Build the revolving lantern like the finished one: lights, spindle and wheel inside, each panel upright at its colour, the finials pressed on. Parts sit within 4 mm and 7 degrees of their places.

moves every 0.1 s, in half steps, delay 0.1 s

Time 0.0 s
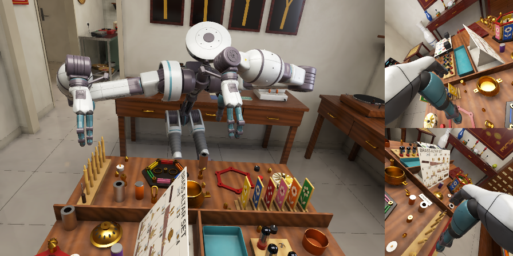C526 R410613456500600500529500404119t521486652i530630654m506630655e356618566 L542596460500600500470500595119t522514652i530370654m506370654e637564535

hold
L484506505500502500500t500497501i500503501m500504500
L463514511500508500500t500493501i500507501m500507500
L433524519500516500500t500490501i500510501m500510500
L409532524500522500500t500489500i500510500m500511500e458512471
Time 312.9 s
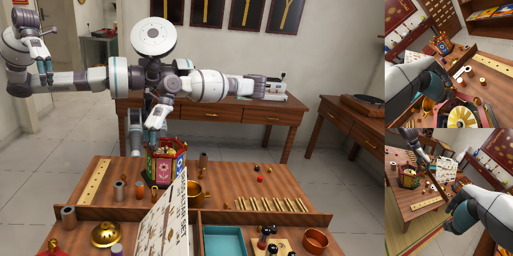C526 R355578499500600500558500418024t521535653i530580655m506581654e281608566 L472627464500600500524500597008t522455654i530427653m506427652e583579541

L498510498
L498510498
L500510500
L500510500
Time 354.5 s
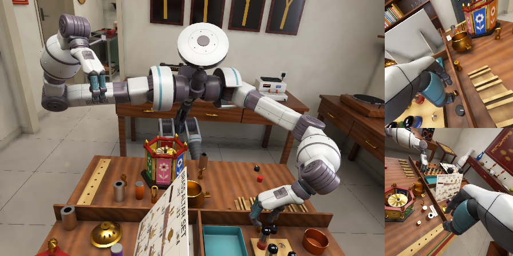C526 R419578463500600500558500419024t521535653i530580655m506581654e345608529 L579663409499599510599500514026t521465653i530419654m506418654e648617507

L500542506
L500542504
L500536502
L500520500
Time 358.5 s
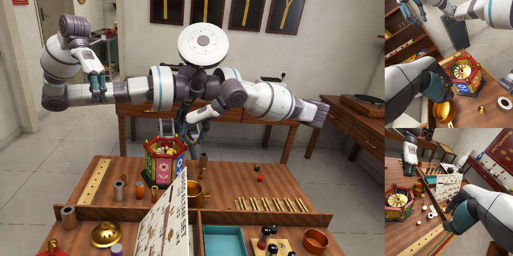C526 R419578463500600500558500419024t521535653i530580655m506581654e345608529 L509617470500600510600499505009t521457654i530426654m505428653e637590495

L394500593e431470455
L394502593500504502500e423470453
L396504591e417472453
L407516582e419478459
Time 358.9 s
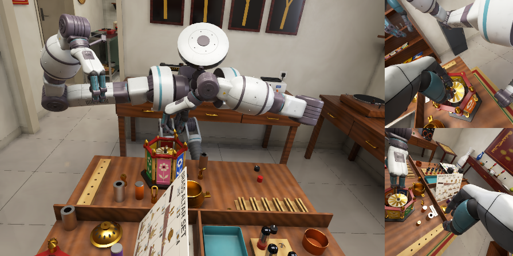C526 R419578463500600500558500419024t521535653i530580655m506581654e345608529 L487618489501600510600499502009t521457654i530426654m505428653e622583486

L424528567502502504500e432488468
L453540541
L479544517
L494530502500500502500
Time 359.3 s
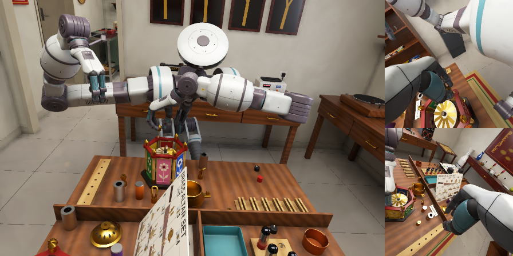C526 R419579463500600500558500419024t521535653i530580655m506581654e345608529 L473624500500599510600500501009t521457654i530426654m505428653e612583481

hold
L498500500
hold
hold
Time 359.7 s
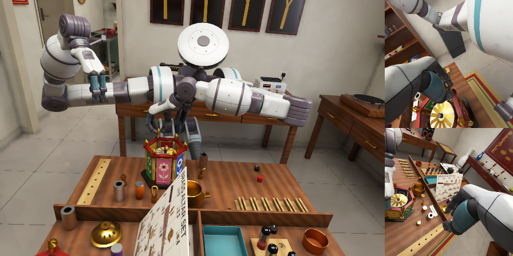C526 R419578463500600500558500419024t521535653i530580655m506581654e345608529 L473626500500599510600500501009t521457654i530426654m505428653e612584480

hold
hold
L498504500498500500500
L496508500498500498500
L496512500
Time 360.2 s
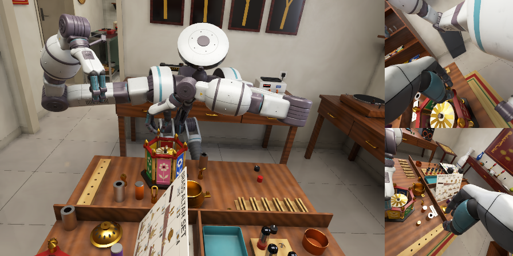C526 R419578463500600500558500419024t521535653i530580655m506581654e345608529 L473627500500600510600500501009t521457654i530426654m505428653e612584480

L498510500
L500510500
L502510500
L500510500
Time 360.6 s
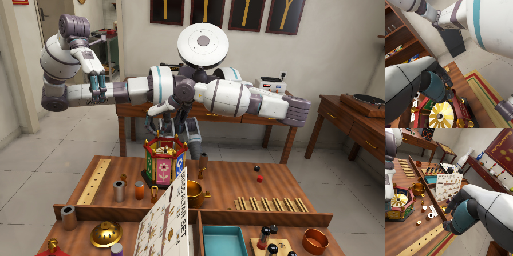C526 R419578463500600500558500419024t521535653i530580655m506581654e345608529 L472629500500600510600499501009t521457654i530426654m505428653e611585480

L500510500
L500510500
L500510500
L500506500
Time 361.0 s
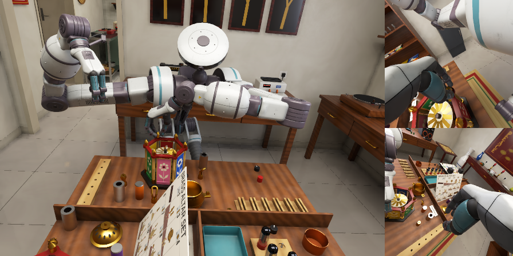C526 R419578463500600500558500419024t521535653i530580655m506581654e345608529 L472631500500600510600499501009t521457654i530426654m505428653e611586480

hold
hold
Lt500497499i500502499m500501499
Lt500499500i500501500m500501500
Lt500501500i500499500m500499500
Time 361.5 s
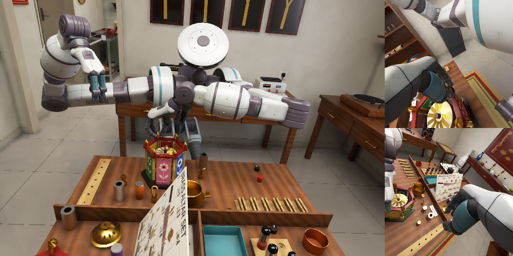C526 R419578463500600500558500419024t521535653i530580655m506581654e345608529 L472632500500600510600499501010t521457654i530426654m505427652e611586480

Li500499500
Lt500501500i500498500m500498500
Lt500501500
Lt500505500i500494500m500494500
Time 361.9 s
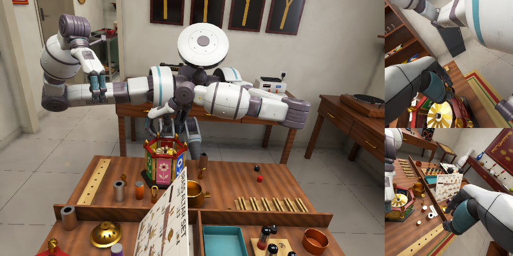C526 R419578463500600500558500419024t521535653i530580655m506581654e345608529 L472632500500600510600499501013t521458654i530424654m505426653e611586480

Lt500507500i500494500m500493501
hold
Lt501503499i500499500
Lm500500501
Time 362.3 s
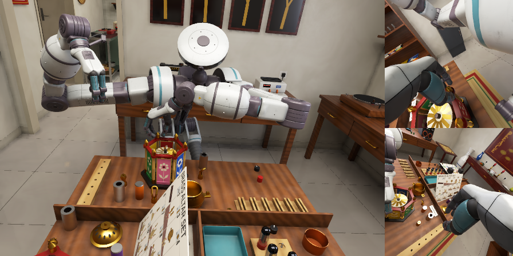C526 R419578463500600500558500419024t521535653i530580655m506581654e345608529 L472632500500600510600499501026t520465654i530418654m505419654e611586480

hold
L500498500498500500500
L500492502494500500500
L500482502490500501500
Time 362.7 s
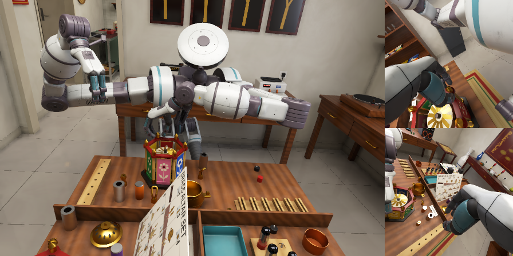C526 R419578463500600500558500419024t521535653i530580655m506581654e345608529 L472631500500600508600500501026t521465653i530419654m505419654e611585480

L502470504486500501500
L502470502486500501500e505458508
L500482502e502474504
Le500492500
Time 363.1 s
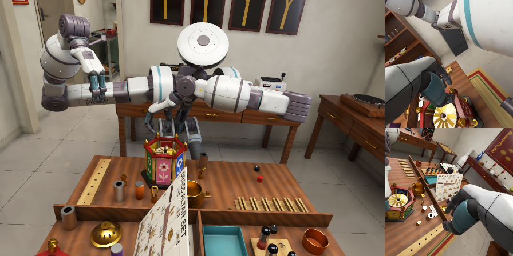C526 R419578463500600500558500419024t521535653i530580655m506581654e345608530 L473626500500600499600500501026t521465653i530419654m505419654e611578481

L500504500
hold
hold
Lt500499500m500502500
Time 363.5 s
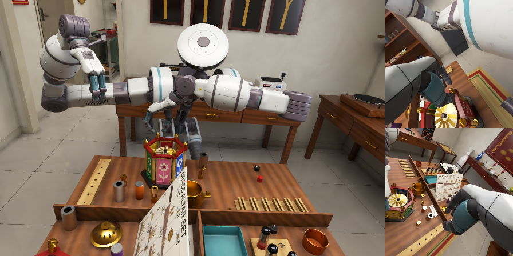C526 R419578463500600500558500419024t521535653i530580655m506581654e345609529 L473626500500600500600500501026t521465653i530419654m505419654e611579481

Lt500496500i500504500m500505500
hold
Lt500496500m500505500
Lt500497500i500504500m500505500
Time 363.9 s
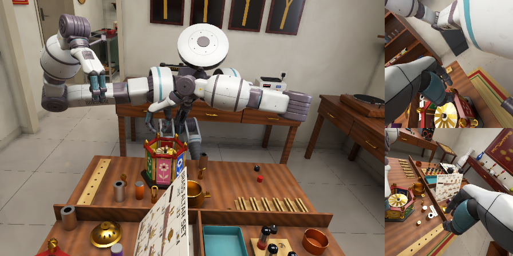C526 R419578463500600500558500419024t521535653i530580655m506581654e345609529 L473626500500600500600500501018t521461653i530423654m505424655e611579481

Lt500497500m500505500
Lt500497500i500504500m500505500
Lt500497500i500504500m500505500
Lt500497500i500504500m500505500
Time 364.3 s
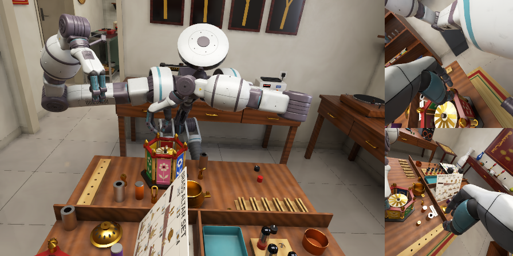C526 R419578463500600500558500419024t521535653i530580655m506581654e345609529 L473626500500600500600500501009t522458653i530427654m505431655e611579481

Lt500497500i500504500m500505500
Lt500496500i500504500
Li500504500
Lt500496500i500505500
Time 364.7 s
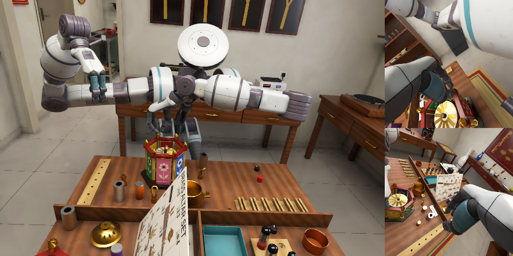C526 R419578463500600500558500419024t521535653i530580655m506581654e345609529 L473626500500600500600500501000t522454653i530432655m505435655e611579481

L500508500t499496500
L500514500
L500518500t500498499i499502499m501501499
L500518500t502486495i499510496m501505497
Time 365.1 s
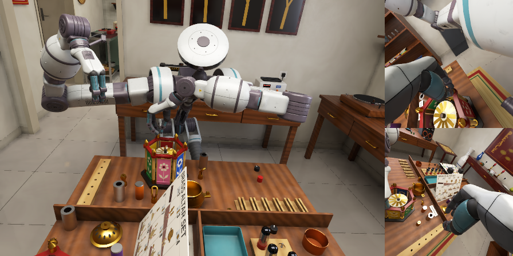C526 R419578463500600500558500419024t521535653i530580655m506581654e345609529 L472628500500600500600500501000t521451653i530435655m506436654e611580480

L502522500i499511496m501506498
L502524500t501491497i499508497m500503499
L502524498t500496499i499505498m500500501
hold
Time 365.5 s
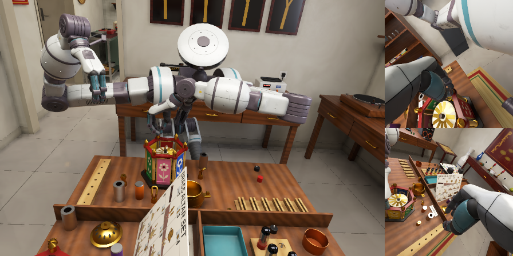C526 R419578463500600500558500419024t521535653i530580655m506581654e345609529 L472629501499600499600501501000t521449652i530434655m506441652e612582480

Li500506498
hold
hold
L502496500t500498500i499503499m500499501
L502470500t499500500i499500500m499500500e500478504
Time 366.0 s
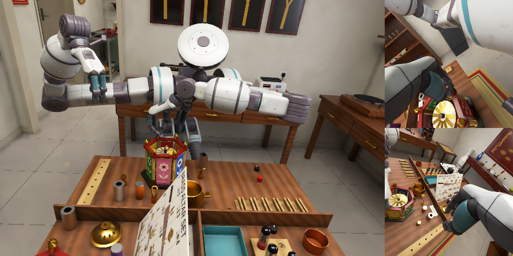C526 R419578463500600500558500419024t521535653i530580655m506581654e345609529 L473629501500600500600500501000t522450653i530433655m506441652e612581480

L510444499t500501500i500499500m500500499e513464511
L526430500t500505500i500495500m500492501e525458520
L560436500t500509501i500493500m499487502
L592444498t500512500i500490499m500484502
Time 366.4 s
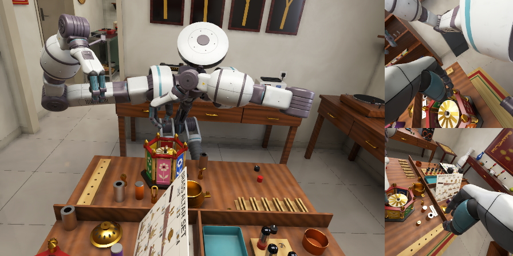C526 R419578463500600500558499419024t521535653i530580655m506581654e345608530 L478616501500600499600500501002t522454653i530430655m506434653e617575485

L616458498t500513500i500489500m500486501
L622464498t500512500i500489500m501487501
L616470498t500512500i500489500m500488500e609518575
L604472499t500512500i500489500m500489500e593510574
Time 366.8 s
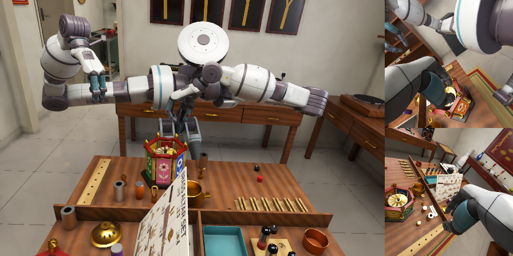C526 R419578463500600500558500419024t521535653i530580655m506581654e345608530 L502609501499600499600501501032t521469653i530416655m506416654e640578499

L582478499t500510500i500490500m500490500
L560482498t500506500i500494500
L534492500t500501500
hold
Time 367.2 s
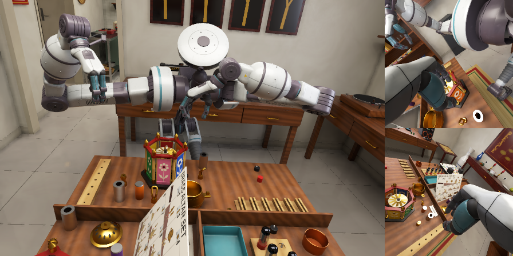C526 R419578463500600500558500419024t521535653i530580655m506581654e345609529 L515605501499600499600501501051t521478653i530407655m506407654e650581509

hold
hold
hold
hold
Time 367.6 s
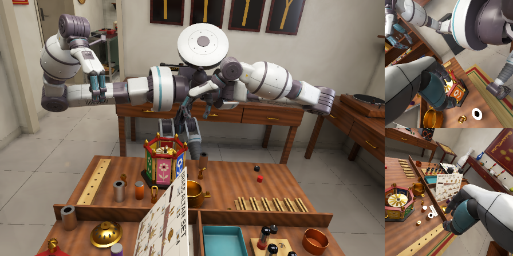C526 R419578463500600500558500419024t521535653i530580655m506581654e345608529 L515605501500600500600500501050t521477653i530407655m506407654e650581509

hold
hold
hold
hold
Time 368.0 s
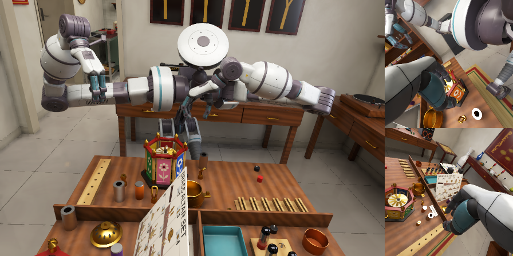C526 R419578463500600500558500419024t521535653i530580655m506581654e345608529 L515605501500600500600500501050t521477653i530407655m506407654e650581509

hold
hold
hold
hold
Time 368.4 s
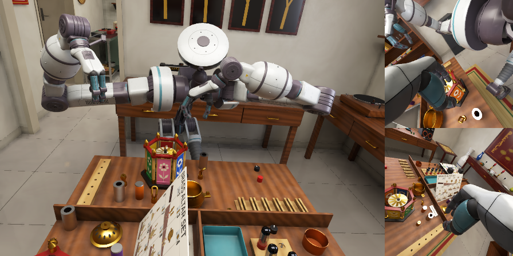C526 R419578463500600500558500419024t521535653i530580655m506581654e345608529 L515605501500600500600500501050t521477653i530407655m506407654e650581509

done
